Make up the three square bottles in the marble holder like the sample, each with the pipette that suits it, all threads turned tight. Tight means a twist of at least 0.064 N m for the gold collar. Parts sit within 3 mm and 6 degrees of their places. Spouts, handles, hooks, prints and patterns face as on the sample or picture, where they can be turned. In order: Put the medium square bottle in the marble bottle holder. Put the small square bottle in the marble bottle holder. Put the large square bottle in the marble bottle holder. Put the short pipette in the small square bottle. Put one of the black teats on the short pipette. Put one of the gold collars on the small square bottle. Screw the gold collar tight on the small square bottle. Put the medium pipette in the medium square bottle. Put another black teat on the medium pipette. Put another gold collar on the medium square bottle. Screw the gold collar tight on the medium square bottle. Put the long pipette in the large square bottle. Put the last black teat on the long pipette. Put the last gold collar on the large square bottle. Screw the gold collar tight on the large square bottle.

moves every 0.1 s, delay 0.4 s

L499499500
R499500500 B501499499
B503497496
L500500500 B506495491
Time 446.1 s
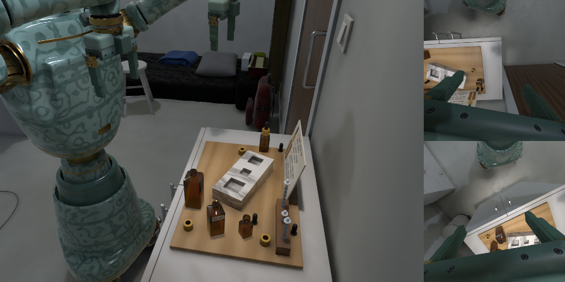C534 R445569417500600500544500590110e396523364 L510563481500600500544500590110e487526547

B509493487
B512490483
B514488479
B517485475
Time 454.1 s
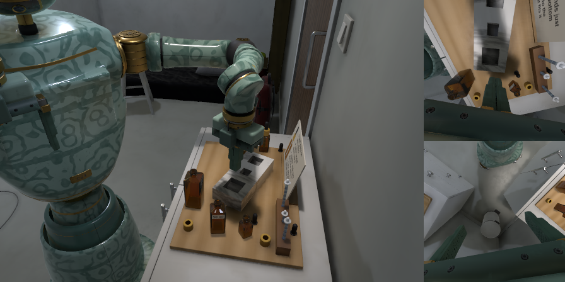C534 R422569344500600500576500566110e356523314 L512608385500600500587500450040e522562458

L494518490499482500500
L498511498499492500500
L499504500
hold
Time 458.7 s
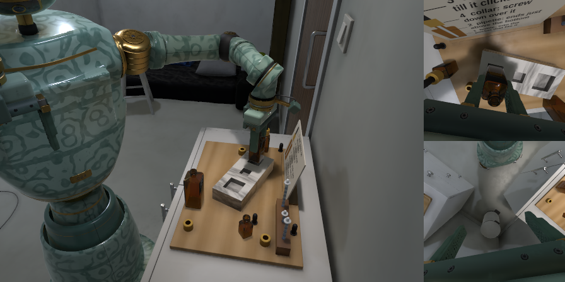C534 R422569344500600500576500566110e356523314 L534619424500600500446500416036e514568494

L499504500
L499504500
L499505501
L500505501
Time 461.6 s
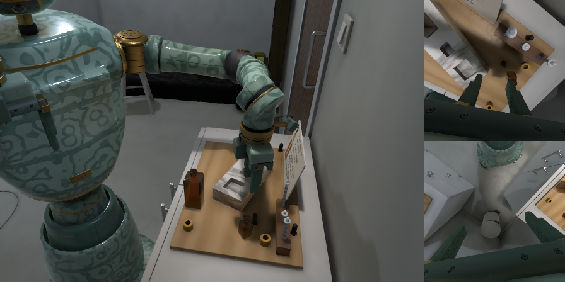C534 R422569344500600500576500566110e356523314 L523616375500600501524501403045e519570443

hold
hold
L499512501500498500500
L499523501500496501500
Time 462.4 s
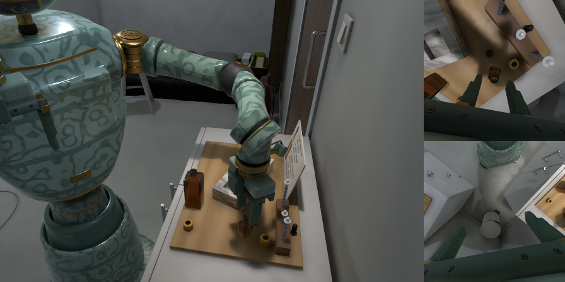C534 R422569344500600500576500566110e356523314 L521627366500600500543500410045e517576438

L500501500
hold
L500499501500500499460
L500499501500500499460
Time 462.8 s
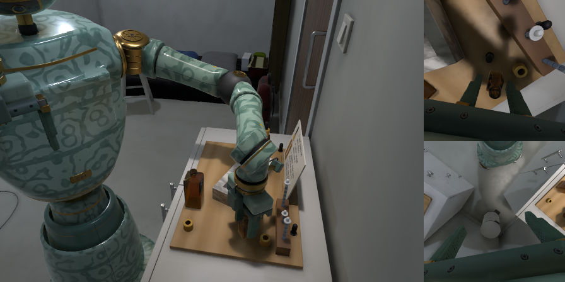C534 R422569344500600500576500566110e356523314 L521636366499600500545501410045e516580438

L500499501500500500467
hold
L500498500500499500500
L500488501500498500500
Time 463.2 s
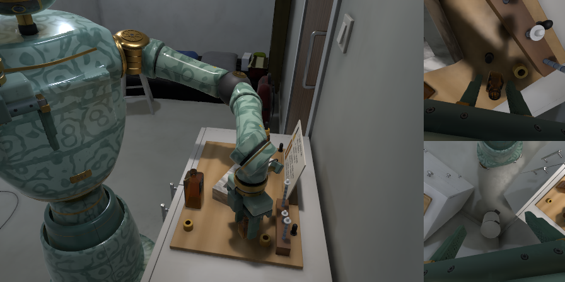C534 R422569344500600500576500566110e356523314 L521636366500600500545500410025e516580438

L500477505500496500500
L501469520500492500500
L503467535500487500500
L504472547500485501500
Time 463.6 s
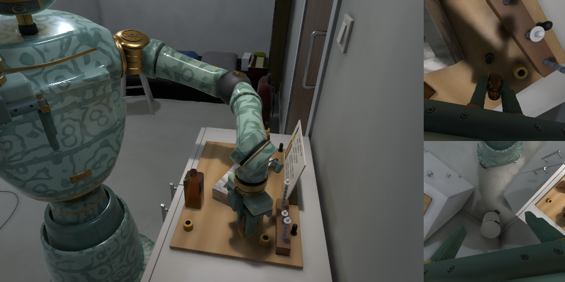C534 R422569344500600500576500566110e356523314 L521634366500600500546500411025e517579438

L505480554501484501500
L505488556501484501500
L504493556501484501500
L504501554501485501500
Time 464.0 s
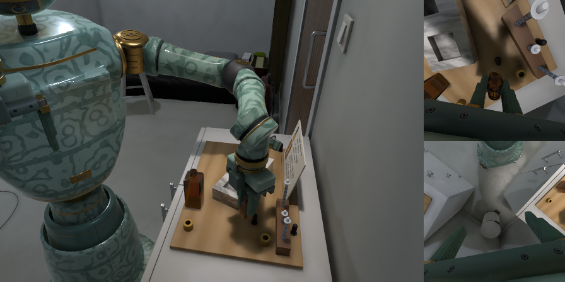C534 R422569344500600500576500566110e356523314 L522622376501600499558499419025e521571451

L504508548501486500500
L503514532501489500500
L501516515500494500500
L500510505500498500500
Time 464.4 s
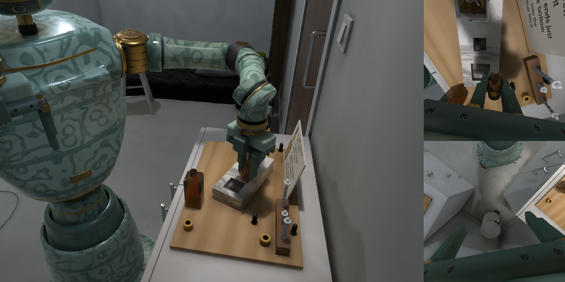C534 R422569344500600500576500566110e356523314 L524618400500600499576499435025e521567475

L500503501500499500500
hold
hold
hold
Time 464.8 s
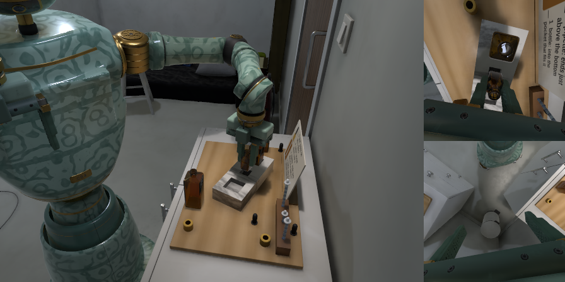C534 R422569344500600500576500566110e356523314 L525624411500600500584500445025e518568483

L499501500
L499503500
L500505500
L500505500
L500504500
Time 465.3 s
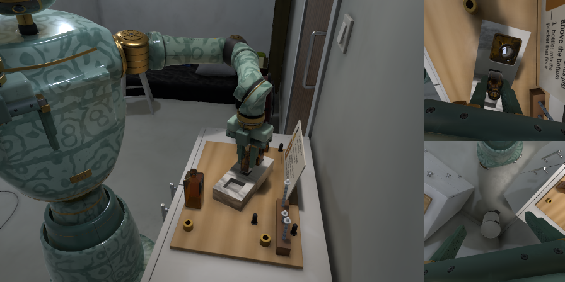C534 R422569344500600500576500566110e356523314 L525624411500600500584500446025e519568483

L499504500
L499505501
L500505501
L500505500
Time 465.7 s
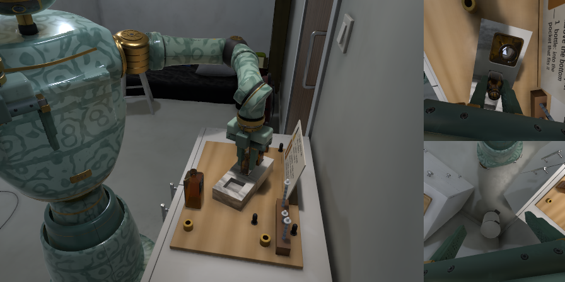C534 R422569344500600500576500566110e356523314 L525626411500600500584500445025e519569483

L500504500
hold
L499501501
L499500501
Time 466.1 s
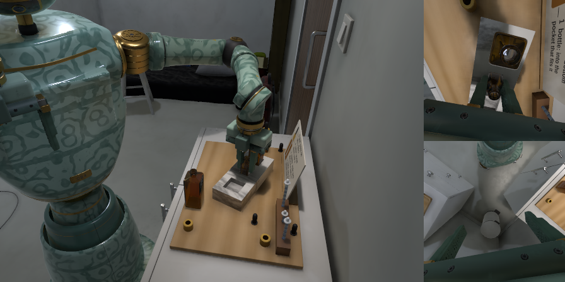C534 R422569344500600500576500566110e356523314 L525629411500600500584500446025e518570483

hold
L500499500500500500513
hold
hold
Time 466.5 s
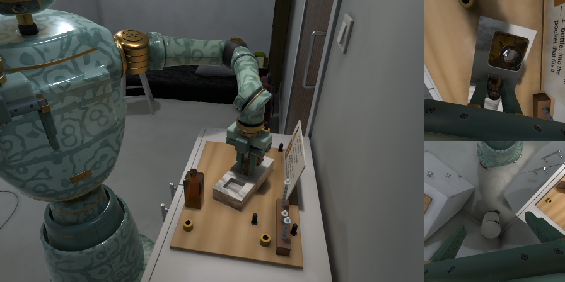C534 R422569344500600500576500566110e356523314 L525630411500600500584500446025e518570483

hold
L499498500
L499486500
L499473500500498500500
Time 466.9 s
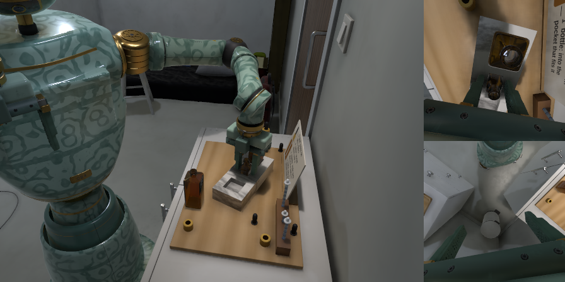C534 R422569344500600500576500566110e356523314 L525630411500600500584500446038e518570483

L494465497500486500500
L487464494501471500524
L477470488501459501500
L470477484500452501500
L466483482501450500500
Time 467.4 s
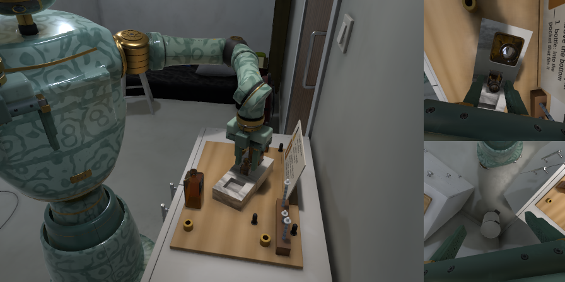C534 R422569344500600500576500566110e356523314 L525622411500600500586500449038e519567483

L465486481501449500500e504480475
L464489480500448500500
L463492480500448500500
L463498481500449501500
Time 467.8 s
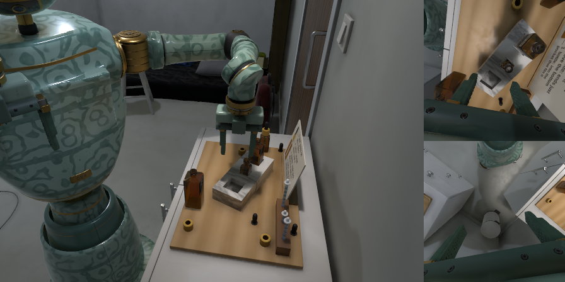C534 R422569344500600500576500566110e356523314 L514610405500600500600500509062e521561475

L466502482500451501500
L476509487499461501500
L488513494499475500500
L496510499500488500500
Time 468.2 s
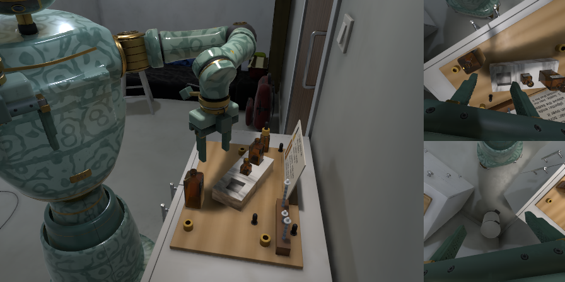C534 R422569344500600500576500566110e356523314 L499606396501600501566499575062e521552463

L499503500500496500500
hold
hold
L499507499
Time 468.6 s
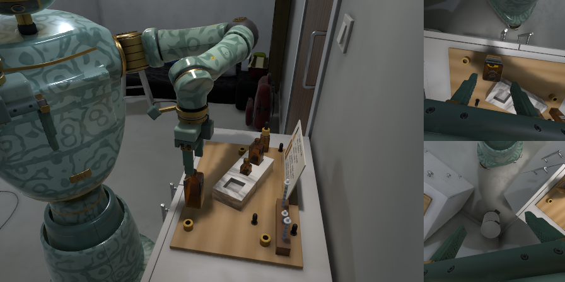C534 R422569344500600500576500566110e356523314 L490610392500600500521500598062e521550456

L499516497
L499524498
L499528500
L499526500
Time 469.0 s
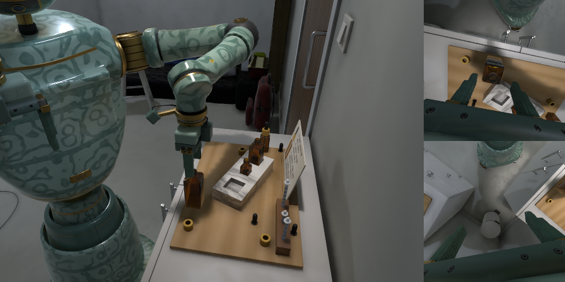C534 R422569344500600500576500566110e356523314 L490611391500600500520500598062e521551456

L500520500
L500512501
L499505501499500501460
L499501500499500501460
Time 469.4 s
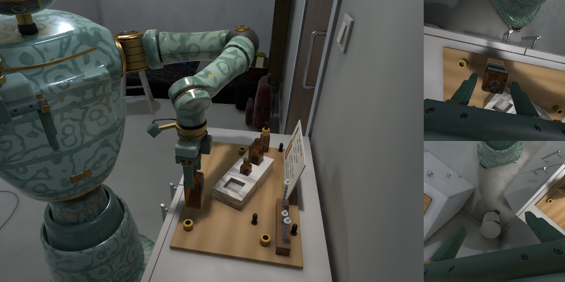C534 R422569344500600500576500566110e356523314 L490623391500600501520499598062e521557454

L500500500500500500460
L500500500500500499490
L500498500500501500490
L500487500500502500490
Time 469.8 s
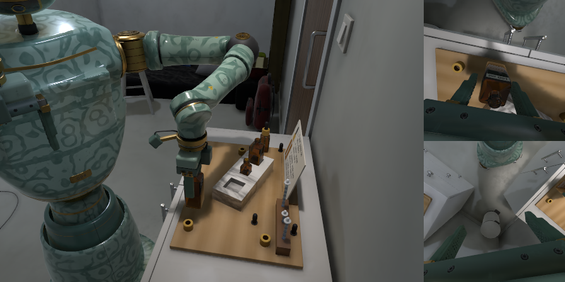C534 R422569344500600500576500566110e356523314 L489626391499600500520500598044e522559454

L501475501500503500500
L505466502500507500500
L513463504500511500500
L529469507500513500500
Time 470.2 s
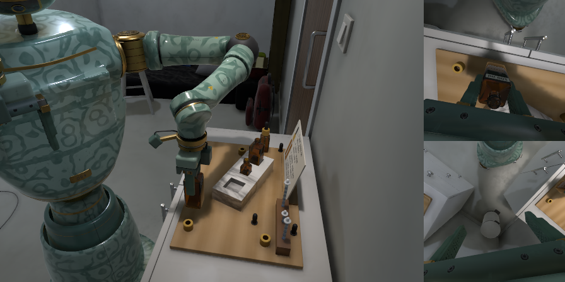C534 R422569344500600500576500566110e356523314 L490624391500600500521500598044e522558454

L545479511500514500500
L552493513500514499500
L547506513500513499500
L531515508500510499500
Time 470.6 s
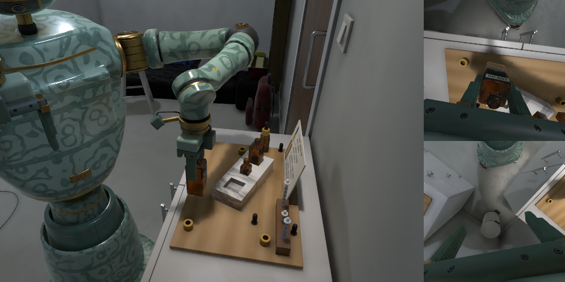C534 R422569344500600500576500566110e356523314 L494612392499600500533500594044e521552460

L514518504500506499500
L504512501500503499500
L500504500500501500500
hold
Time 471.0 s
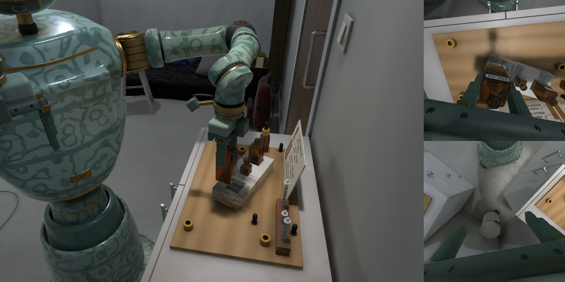C534 R422569344500600500576500566110e356523314 L515611397499600500552500585044e521556469

hold
hold
L499501501
L498503501
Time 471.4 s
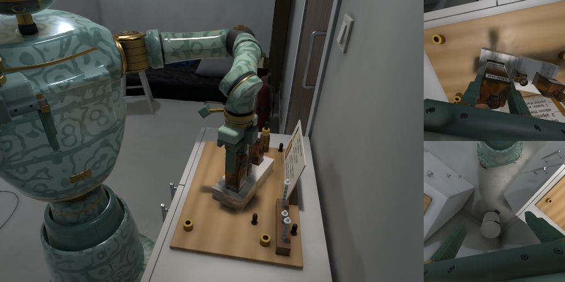C534 R422569344500600500576500566110e356523314 L516615398500600500555500584044e521558469

L499504500
L499505500
L499505501
L500505501
L500504500
